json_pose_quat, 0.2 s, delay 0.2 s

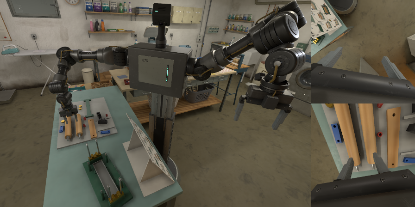R 318 -565 949, -5 -7 -100, -76 65 0, 54. L 427 486 1357, 0 0 -100, 0 100 0, 110. Base. Camera 946 292 1668, -81 -28 -52, -35 94 5
{"right": {"position": [0.318, -0.565, 0.949], "rotation": [0.039, 0.418, -0.907, 0.020], "gripper": 0.054}, "left": {"position": [0.427, 0.486, 1.357], "rotation": [0.000, 0.000, 1.000, -0.001], "gripper": 0.110}, "base": [0.000, 0.000, 0.000]}

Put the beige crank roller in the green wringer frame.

{"right": {"position": [0.267, -0.672, 0.917], "rotation": [0.006, 0.396, -0.918, 0.002]}, "left": {"position": [0.427, 0.485, 1.357]}}
